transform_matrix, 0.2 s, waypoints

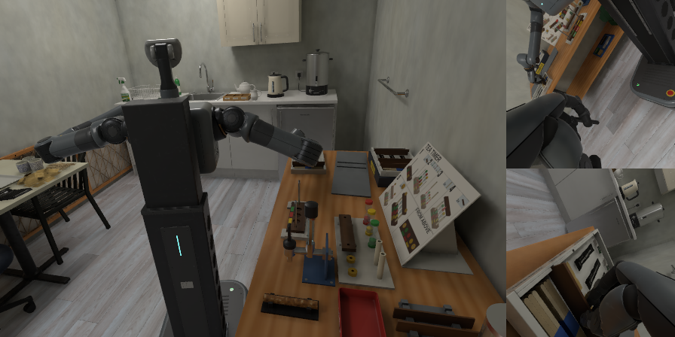R 434 -569 46, 1 -44 -90, 100 -7 4, 0, tips 17 39 123, 24 55 125, 6 54 125, -14 43 56. L 395 257 173, 34 4 -94, 33 93 15, 25, tips 18 -18 107, 27 -75 109, 6 -44 75, -13 -40 67. Base. Camera -992 -298 662, 91 2 -41, -1 -100 -6
right matrix: 0.079 0.997 0.006 0.434 0.895 -0.069 -0.441 -0.569 -0.439 0.040 -0.898 0.046; gripper: 0.000; thumb: 0.017 0.039 0.123; index: 0.024 0.055 0.125; middle: 0.006 0.054 0.125; ring: -0.014 0.043 0.056
left matrix: -0.882 0.328 0.338 0.395 0.360 0.932 0.037 0.257 -0.303 0.155 -0.940 0.173; gripper: 0.025; thumb: 0.018 -0.018 0.107; index: 0.027 -0.075 0.109; middle: 0.006 -0.044 0.075; ring: -0.013 -0.040 0.067
base: 0.000 0.000 0.000

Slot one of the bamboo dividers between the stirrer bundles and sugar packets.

right matrix: 0.078 0.997 0.005 0.433 0.894 -0.068 -0.444 -0.569 -0.442 0.039 -0.896 0.039; thumb: 0.020 0.063 0.112; index: 0.023 0.040 0.119; middle: 0.006 0.043 0.119; ring: -0.013 0.043 0.056
left matrix: -0.882 0.328 0.338 0.395 0.361 0.932 0.037 0.257 -0.303 0.155 -0.940 0.173
